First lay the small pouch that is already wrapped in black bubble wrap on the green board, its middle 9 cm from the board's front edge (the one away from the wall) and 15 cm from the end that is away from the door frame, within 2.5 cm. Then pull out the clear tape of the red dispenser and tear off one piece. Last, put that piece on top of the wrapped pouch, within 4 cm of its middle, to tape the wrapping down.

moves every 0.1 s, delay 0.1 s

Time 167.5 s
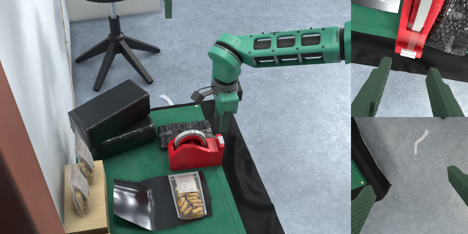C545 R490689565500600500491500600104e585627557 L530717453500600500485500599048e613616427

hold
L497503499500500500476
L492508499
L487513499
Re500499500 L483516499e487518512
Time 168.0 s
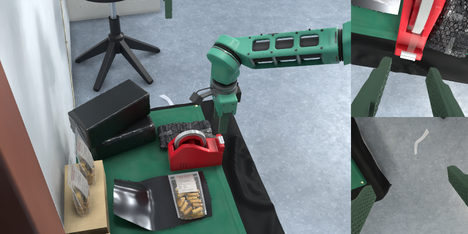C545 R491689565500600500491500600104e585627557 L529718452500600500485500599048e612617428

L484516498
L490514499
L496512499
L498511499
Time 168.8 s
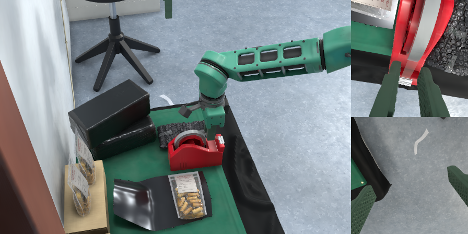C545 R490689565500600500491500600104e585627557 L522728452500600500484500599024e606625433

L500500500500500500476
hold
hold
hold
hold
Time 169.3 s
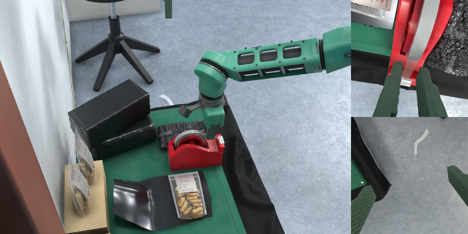C545 R490689565500600500491500600104e585627557 L522728452500600500484500599016e606625433

hold
hold
hold
hold
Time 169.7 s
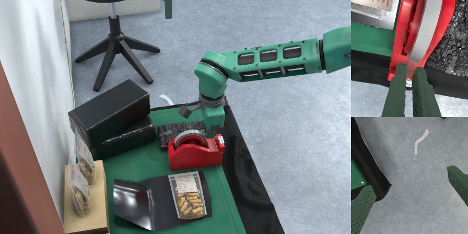C545 R490689565500600500491500600104e585627557 L522728451500600500484500599010e606625433

hold
hold
hold
Re500495500 L506502502e500493498
L511506503e503492495
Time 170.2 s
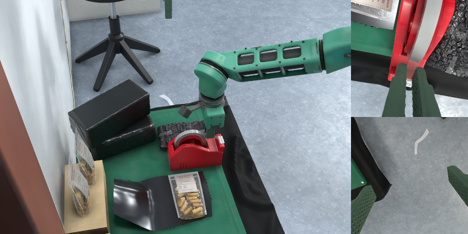C545 R490689565500600500491500600104e585627557 L522728451500600500484500599010e606625433

L516509504
L517509504
L516509504
L516509504
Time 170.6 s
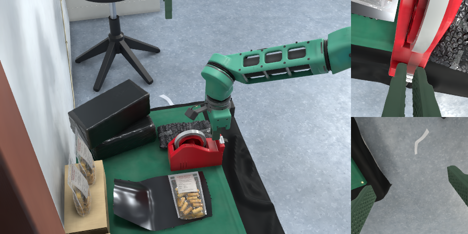C545 R490690565500600500491500600104e585626557 L527731452500600500484500599010e607622430

L516509504
L515508503
L510505503
hold
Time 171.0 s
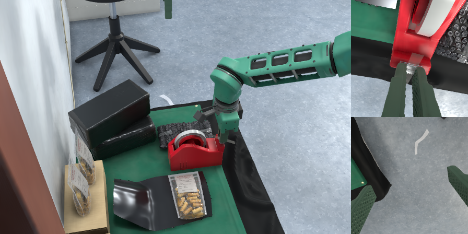C545 R490690565500600500491500600104e585626557 L533735453499600500484500599010e608621426

hold
hold
L503501502501500499510
L503501501501500499509
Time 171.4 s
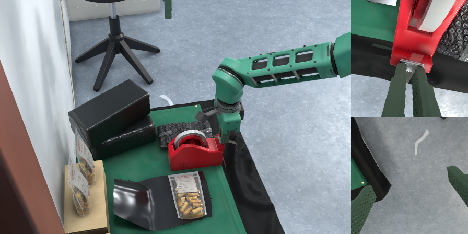C545 R490689565500600500491500600104e585626557 L533735453499600500484500599010e608621426

hold
hold
hold
hold
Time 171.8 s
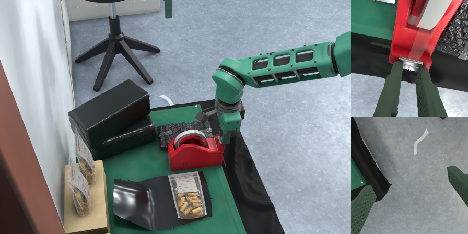C545 R490689565500600500491500600104e585626557 L534735454500600501484499599020e609621426

L501500499499501500500
L501498499499503500500
L502496498500507500500
L503494495501512500500
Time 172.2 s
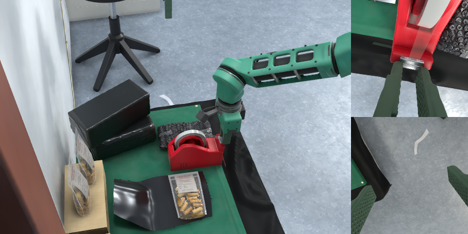C545 R490689565500600500491500600104e585626557 L534735453500600500487500599020e609621425

L503493493500516500500
L502495493500518500500
L500499493500519500500
L499501493500520500500
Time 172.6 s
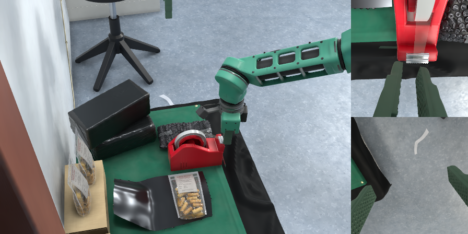C545 R490689565500600500491500600104e585626557 L535732451500600501511499599020e612619428

L498501493500520500500
L499502493500520500500
L499502492500519500500
L499502492499520500500
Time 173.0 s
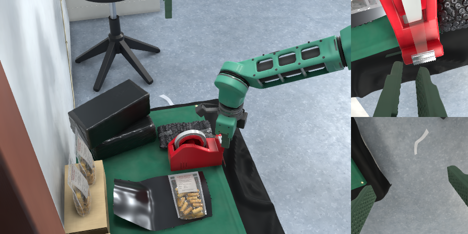C545 R490689565500600500491500600104e585626557 L535733448500600501539499592020e613619433

L499501493499520501500
L499502493500520501500
L499502492500519500500
L499502493500519500500
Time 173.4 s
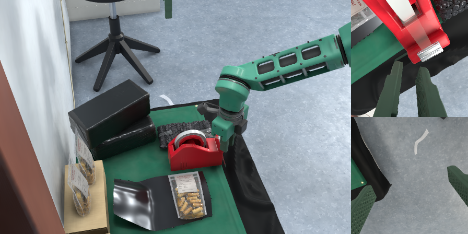C545 R490689565500600500491500600104e585626557 L535734444500600501564500577020e614619438

L499501493500520500500
L499502492500520500500
L499502492499520500500
L499506496499520500500
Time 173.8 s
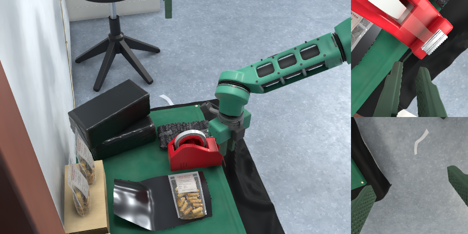C545 R490689565500600500491500600104e585626557 L534735441500600501583500556020e613620444

L499511499500520500500
L499515502500519500500
L499517503500519500500
L500517504500516500500
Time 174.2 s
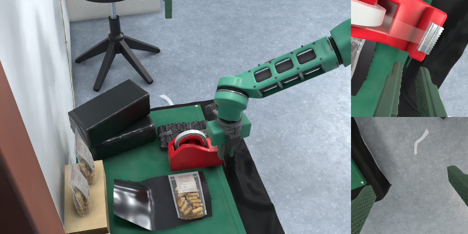C545 R490689565500600500491500600104e585626557 L534740441500600500595500530020e611622444

L500515503500511500500
L500514502500506501500
L500514501
L500510501500500500500
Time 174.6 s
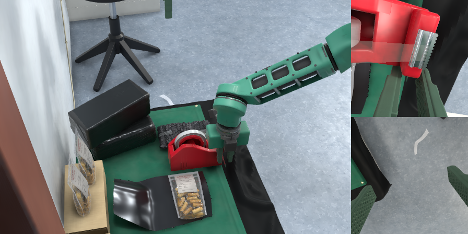C545 R490689565500600500491500600104e585626557 L534746442500600500599500516020e608624442

hold
L500500500
hold
hold
L500500500500500500480
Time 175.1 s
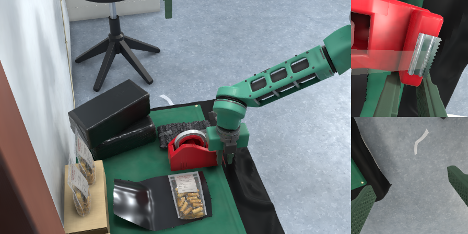C545 R490689565500600500491500600104e585626557 L534748442500600500599500516020e607625442

hold
hold
hold
hold
hold
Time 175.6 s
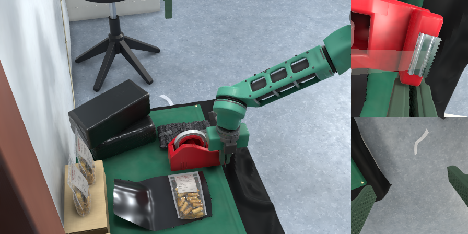C545 R490689565500600500491500600104e585626557 L534748442500600500599500516001e607625442

L502498500
L507494501
L513490503500503499500
L516489505500509497500
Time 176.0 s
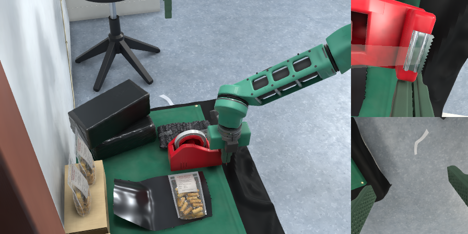C545 R490689565500600500491500600104e585626557 L535746443500600500599500515000e608624442

L515488506500513495500
L513487506500516495500
L514487507500518494500
L514487508500518494500
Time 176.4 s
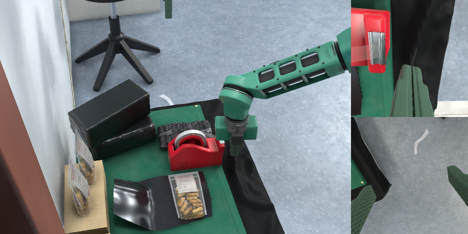C545 R490689565500600500491500600104e585626557 L542741445506600499600494495000e612621436

L513488508499518494500
L509491510498518494500
L504494512497519494500
L499496514497518494500
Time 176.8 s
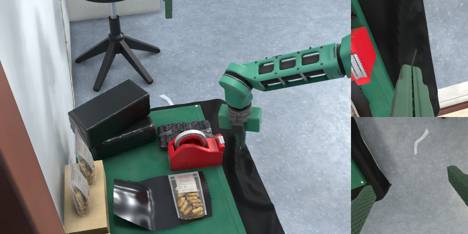C545 R491690565500600500491500600104e585626557 L546736449514599494594485469000e611620425

L497496516496518494500
L497497516496518494500
L497497515496518494500
L498497514495517494500
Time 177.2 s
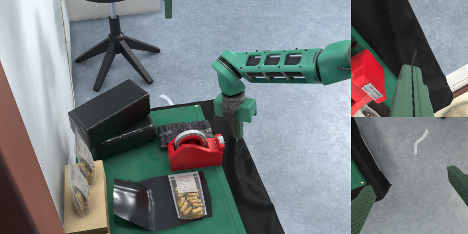C545 R490689565500600500491500600104e585626557 L545735455519597484581475447000e599624417

L497496515495517494500
L496496516496518494500
L496496515496518494500
L497496515496518494500
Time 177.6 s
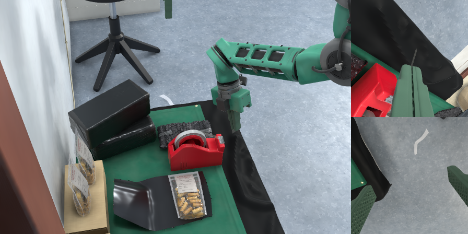C545 R490689565500600500491500600104e585626557 L544733462521594472562465430000e588628417

L495497514495518495500
L490499512494517496500
L484500510493517497500
L477502507492517498500
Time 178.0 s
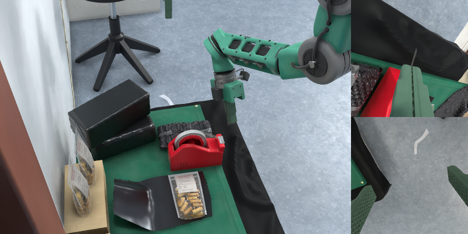C545 R490689565500600500491500600104e585626557 L541732467518590459540455420000e578632423

L473504504491517499500
L471505503491517499500
L470505504491517500500
L469505505491517500500
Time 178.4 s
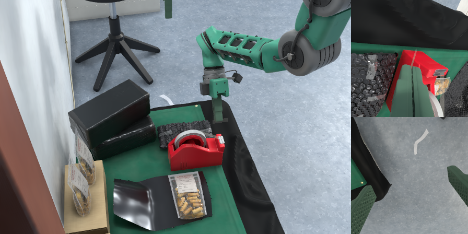C545 R490689565500600500491500600104e585626557 L529734469509583445518444419000e570635433

L470505505491517500500
L469504505491518500500
L470504505491517500500
L470505505491517500500
